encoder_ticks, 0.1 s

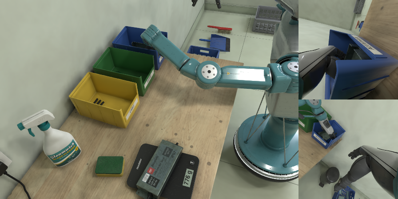R joints 146 19 -82 92 -88 98 -107, 521 -44 1120, 0 0 -100, 100 0 0, 96, tips 15 -12 123, 21 106 124, 4 106 125. L joints 107 22 -62 48 96 -69 -80, 764 153 957, 54 0 -84, 0 100 0, 71, tips 14 -3 125, 20 -90 128, 4 -88 126. Torso joints 136. Camera 303 1004 1697, 33 -57 -76, -92 -39 -10
3709,2269,1116,3096,1042,3168,829,96,15,-12,123,21,106,124,4,106,125,3269,2301,1342,2590,3135,1261,1142,71,14,-3,125,20,-90,128,4,-88,126,136

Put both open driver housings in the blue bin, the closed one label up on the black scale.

3709,2269,1116,3097,1042,3168,830,96,15,-12,123,21,106,124,4,106,125,3271,2301,1343,2589,3135,1259,1142,71,14,-2,125,20,-90,128,4,-89,125,136
